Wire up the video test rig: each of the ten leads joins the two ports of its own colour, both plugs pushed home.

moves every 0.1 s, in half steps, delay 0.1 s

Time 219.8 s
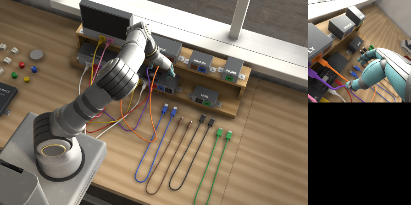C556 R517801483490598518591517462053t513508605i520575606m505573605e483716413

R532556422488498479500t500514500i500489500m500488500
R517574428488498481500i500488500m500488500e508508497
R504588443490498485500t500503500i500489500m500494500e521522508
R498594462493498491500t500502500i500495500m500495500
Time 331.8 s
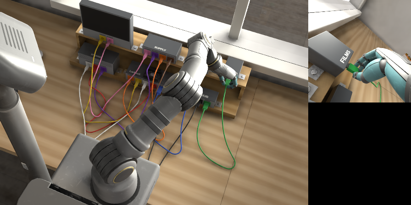C556 R575807480510599507588494453009t510531604i520553605m505551604e526732417

R494500480
R496500484
hold
hold
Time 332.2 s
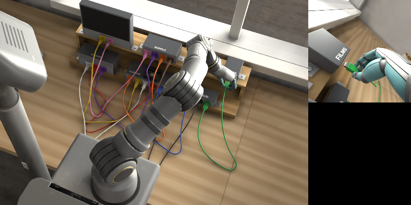C556 R574807477511599507588494453009t511531604i520553605m505551604e526729415

hold
R503498506
R505498512
R506500516
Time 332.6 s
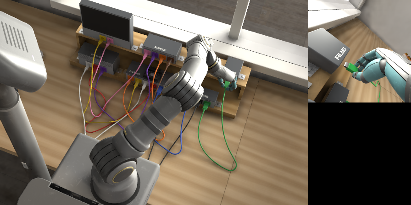C556 R574806477510599507588494453009t511531604i520553605m505551604e526729415

R506500516
R503498514
R503500512
R501500512
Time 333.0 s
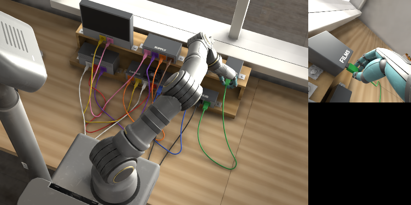C556 R575807479510599507588494453009t510531604i520553605m505551604e526732417

hold
hold
hold
R500498500
R497498492
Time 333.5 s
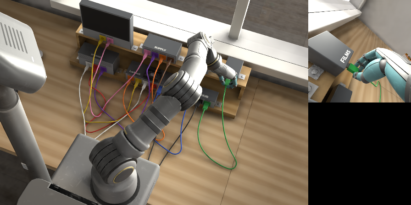C556 R575807480510599506588494453008t510531604i520553605m505551604e525732417

R497498486
R496500484e506490483
R499500486
hold
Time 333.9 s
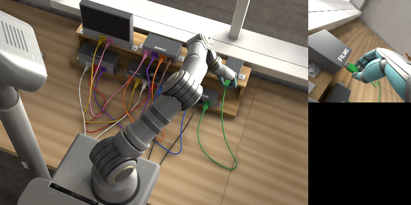C556 R574807478511599507588494453009t511531604i520553605m505551604e526730415

hold
R500498500
hold
hold
R501500506498504498500
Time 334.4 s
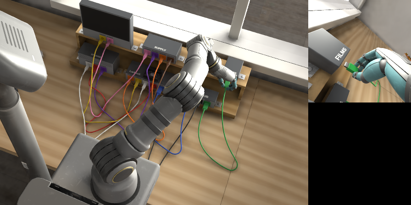C556 R574807477511599507588494453009t511531604i520553605m505551604e526730415

R503502512495508494500
R501502514495508494500
R503502514
R501500514
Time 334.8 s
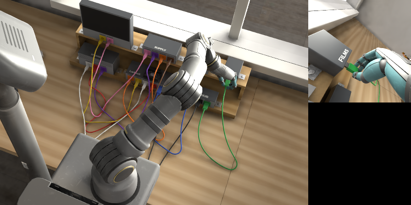C556 R575807479513599504586491450009t511531604i520553605m505551604e525733418

R503500514
hold
hold
hold
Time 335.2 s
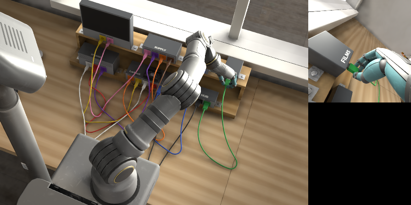C556 R575807480513599504586490449008t510531604i520553605m505551604e525734419

R500500500
R497500492
R496498484
R494498480
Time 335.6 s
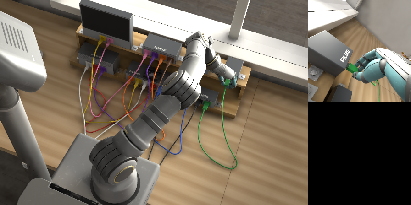C556 R574807479514599504586490450008t511531604i520553605m505550604e525732418

R496498484
hold
hold
hold
R501498506
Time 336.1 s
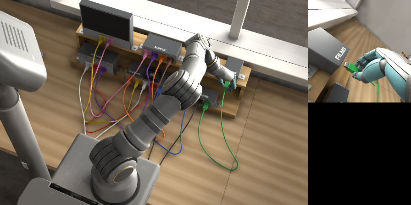C556 R574807477513599504586490450008t511531604i520553605m505550604e525731417

R501496514
R504496518
R504498516
R503500514
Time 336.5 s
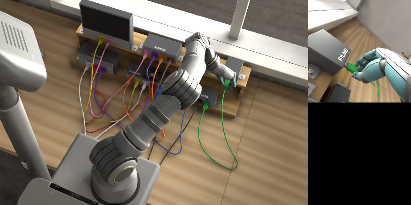C556 R574806479513599504586491450008t511531604i520553605m505550604e525732418

R501500512
hold
R503500510
hold
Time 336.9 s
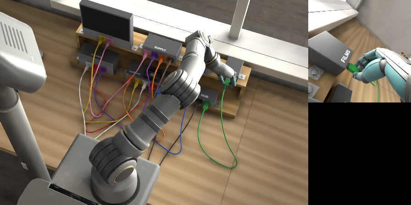C556 R574806480513599504586490449008t510531604i520553605m505551604e525733419

hold
hold
R500500500
R497498492
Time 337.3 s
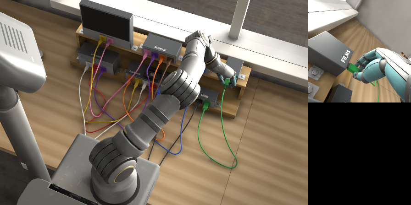C556 R574806480513599504586490449008t510531604i520553605m505551604e525734420

R496498484
R496500480
R496498484
hold
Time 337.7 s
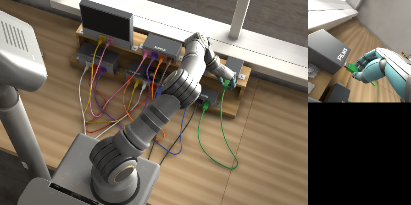C556 R574806478514599504586490450008t511531604i520553605m505550604e525731417

hold
hold
R507500505
R511502511
R512502515
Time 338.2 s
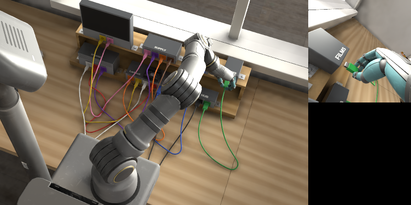C556 R574806477513599504586490450008t511531604i520553605m505550604e525730417

R507502513
R503500514
R501500512
R501498512
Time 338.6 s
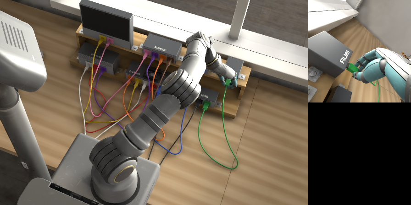C556 R575807479513599504586490450008t510531604i520553605m505550604e525733419

hold
hold
hold
R500500500e507500491
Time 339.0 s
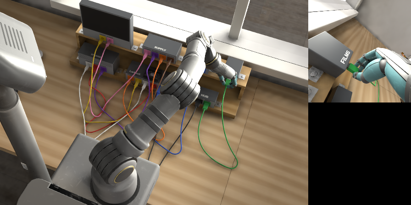C556 R575807480513599504586490449008t510531604i520553605m505550604e525734420

R497500492
R496500484
R494500480
hold
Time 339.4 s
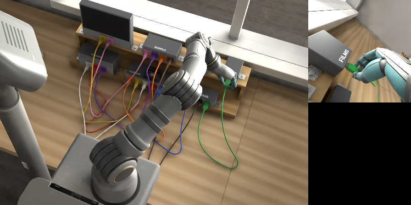C556 R575807478514599504586490450008t511531604i520553605m505550604e526732418

hold
hold
hold
R499496506
R499494512
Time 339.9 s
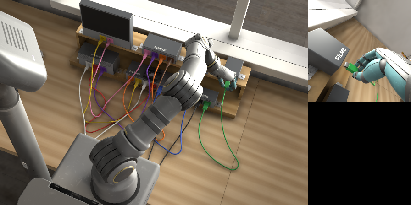C556 R574807477513599504586490450008t511531604i520553605m505550604e526731417

R500496516
R502498516
R501500514
R503498514
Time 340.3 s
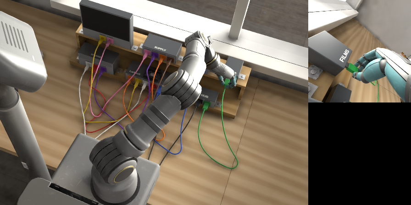C556 R574806480513599504586490450008t511531604i520553605m505550604e525732418

hold
hold
R501500508
hold
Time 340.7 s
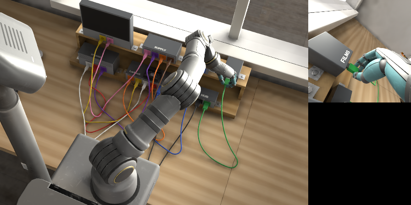C556 R574806480513599504586490450008t510531604i520553605m505551604e525734419

hold
R500500500
R497500492
R496500484
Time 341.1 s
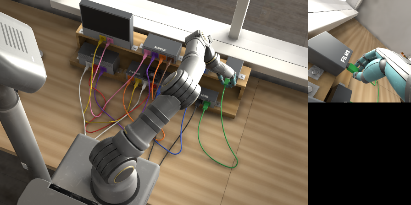C556 R574806480514599504586490450008t510531604i520553605m505550604e525733419

R496500480
R498498484
hold
hold
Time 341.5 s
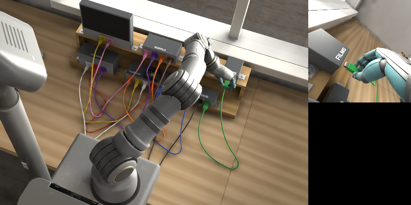C556 R573806477513599504586490450008t511531604i520553605m505550604e525730417

hold
R497502486502498502500
R495504474502496502500
R495506468502494502500
R498506476502494502500
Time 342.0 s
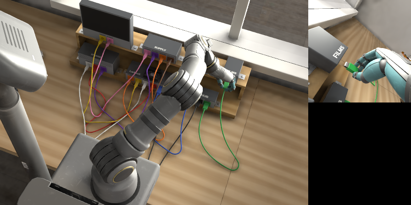C556 R573807475513599505587491451008t511531604i520553605m505550604e525729415

R504504498
R510500517
R511500525
R508500523
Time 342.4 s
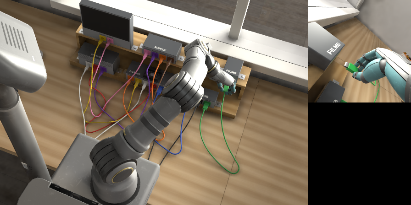C556 R573807474512599507588493453008t511531604i520553605m505550604e526727413

R505500514
hold
hold
hold
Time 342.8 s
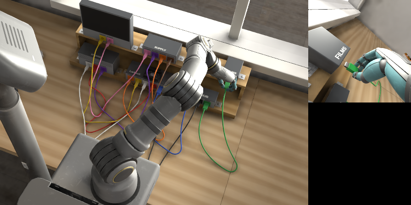C556 R574808477512599507588493453008t511531604i520553605m505550604e526730415

R503498506
R505498514
R506498518
R506498516
R503500514
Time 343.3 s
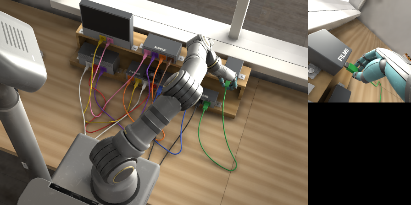C556 R575807479512599507588493453008t511531604i520553605m505550604e525731417

R503500514
hold
R501498510
hold
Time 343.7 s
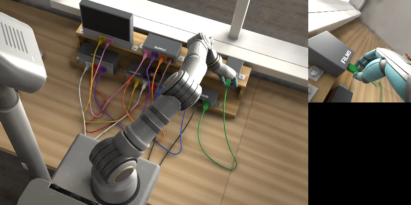C556 R576807480512599506588492453008t509531604i520553605m505551605e525733418

hold
R496500500e505498491
R495500492
R494500484
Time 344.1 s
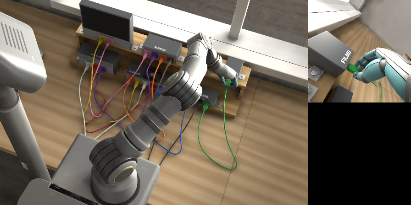C556 R575807480512599506588492453008t510531604i520554605m505551604e526733418

R494498480
R496498484
hold
hold
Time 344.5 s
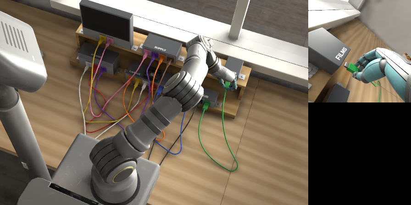C556 R574807477512599507588493453008t510531604i520553605m505551604e526730415

hold
R495498486
R489498475
R489498471
R494500479
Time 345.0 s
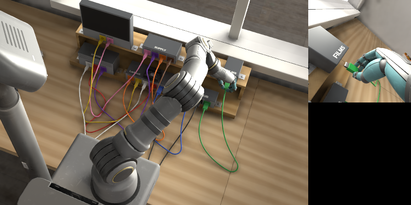C556 R574807475512599507588493453008t510531604i520553605m505551604e526728414

R500500498
R508500515
R509500525
R508500523
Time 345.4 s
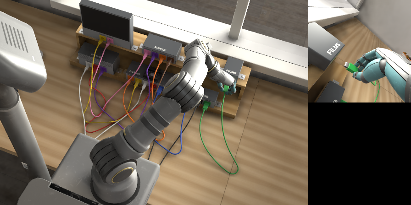C556 R573807473512599507588493453008t510531604i520553605m505551604e526727413

R506500516
hold
hold
hold
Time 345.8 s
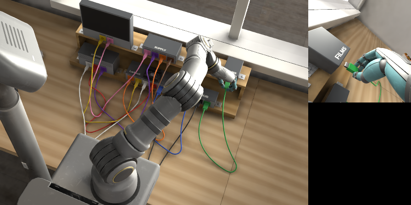C556 R574807477512599507588493453008t510531604i520553605m505551604e526730415

R503498506
R505498514
R506498518
R506498516
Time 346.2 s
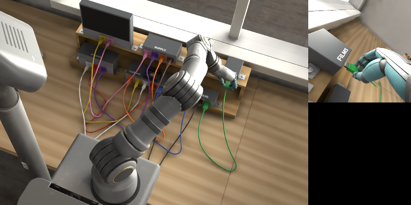C556 R575807479512599507588493453008t510531604i520553605m505551604e526731416

R503500514
R501500514
hold
hold
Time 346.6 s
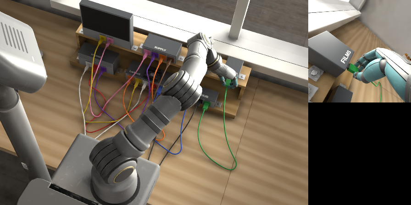C556 R576807480512599506588492453008t509532603i520554605m505551605e525732418

hold
R500498516
R498498522
R497500526
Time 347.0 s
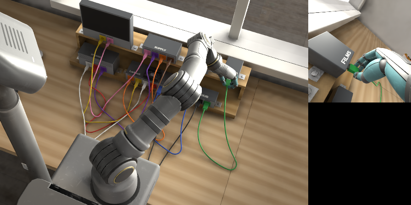C556 R576807480512599506588492452008t508532603i520554606m505552605e525733418

R497500530
R497500532
R499498534
hold
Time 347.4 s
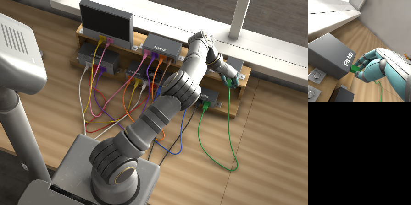C556 R577807481512599505587492452008t506537602i520556606m504558607e525736420

R493498527504496500500
R492498525
hold
hold
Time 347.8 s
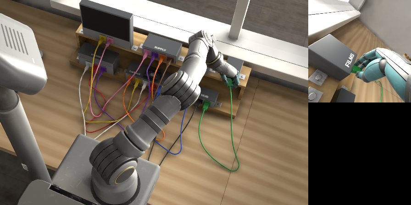C556 R577807482512599505587492451008t505537601i521556606m503559607e525736421

R494498519502496500500t511525486i497478492m501476489
R495498511502498500500t514537470i495470485m500468482
R498498504t515538467i494469484m500467480
R498498502500500500500t515537468i492471485m500469482e505498491
R498498502t513526481i495478490m499475486
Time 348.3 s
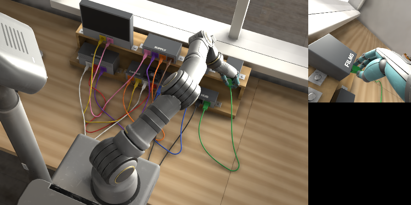C556 R577807481513599505587492451001t504541600i522553605m505558607e525735420

Rt512503499i498496498m500489495
Rt514481508i502516505m499503500
Rt507470512i503521507m500510504
hold
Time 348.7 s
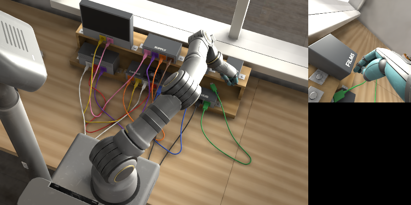C556 R577807482512599505587491451000t502550594i518543602m506547602e526736420

Rt508484505i501505501m499505501
hold
hold
hold
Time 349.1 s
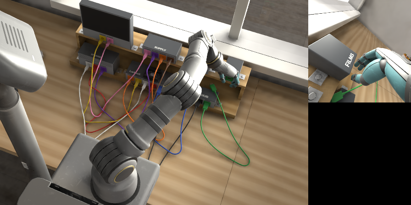C556 R577807482512599505587492451020t512523604i520556605m505556605e526735420

R500496498
R497486488
R492474477
R486466463
R481460452
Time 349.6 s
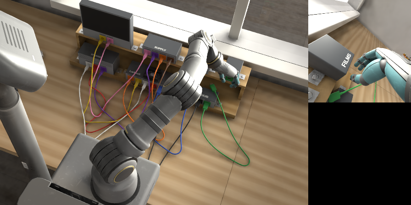C556 R576804479513599505587491451020t512523604i520556605m505556605e525730416

R478460444
R478462440
R481470448
R486476459e490466463
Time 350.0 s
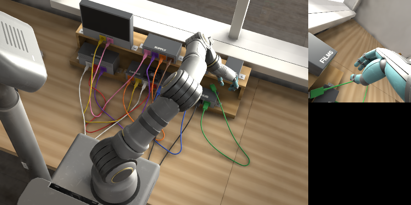C556 R573798471513599505587491451020t513523604i520556605m505556605e524722410

R492486477
R497494490
hold
hold
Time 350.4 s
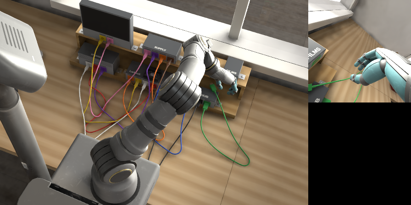C556 R571795465513599505587491451020t513523604i520556605m505556605e522717405

hold
Rt500496501i499505501m500497498
Rt500486502i498516502m499487488
Rt500475501i495526501m499482474
Rt500472498i494527497m500485465
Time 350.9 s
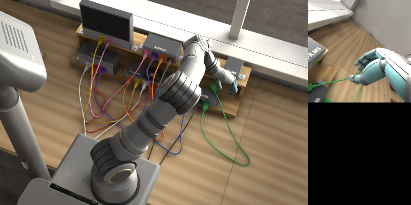C556 R571795465512599505587492451025t512519605i520562607m505552602e522718405

Rt500478497m501493470
Ri497509497m501498485
Rm501499494
Ri499501500m500500497
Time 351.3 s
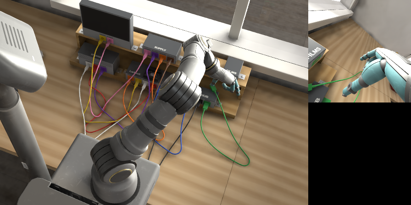C556 R571795465512599505587492451059t512491604i514588604m505537565e522718405

Rt500504501i499497501
R502506502500490502500t500511501i499487502
R506514503500478504500t501516501i500484501
R509522505501464506500t500513500i500487500
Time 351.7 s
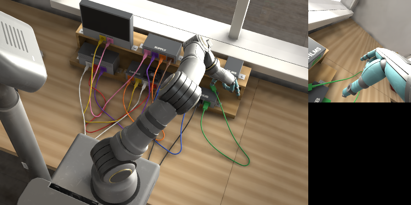C556 R571796466512599505588492454050t512496604i512581605m505537562e523717404

R511524507499450508500t500511500i500489500
R511522507499442506500t500512500i500488500
R511516505501438506500t500514500i500487500e508488457
R506512503503436506500t500512500i500488500e507488453
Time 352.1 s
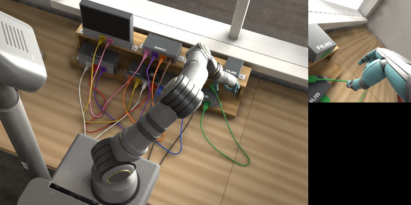C556 R572800467506600507598496483027t513512605i513565605m505537562e524716399

R506512501503436506500t500509500i500495500e509492453
R504524502502440504500t500502500i500495500e514502462
R504544502502446504500t500503500
R504556502502460504500t500505498i501492498
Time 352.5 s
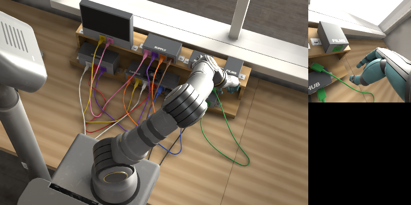C556 R573804467499600509598499522013t513521605i513557605m505537562e526716392

R502556500502476504500t500501500i500499500
R502538500t500504499i500496499
R500520500t501512497i502488497m500500498
Rt500499500i500502500m501500500
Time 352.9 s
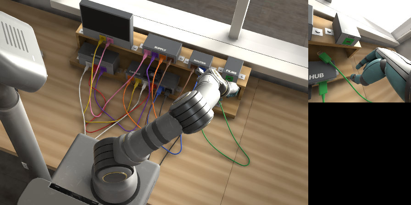C556 R573812467496599510593500536007t513524604i513553605m505537562e529719392

R500500500m500500501
Rt499493502m500500501
Ri499504501
hold
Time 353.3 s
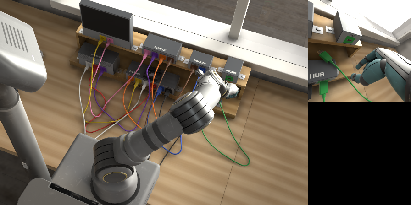C556 R573813467496599510593500536009t513524604i513554605m505537562e529719392

hold
R498508504
R497520510500504500500
R493532515500506500500
R494538517500506500500
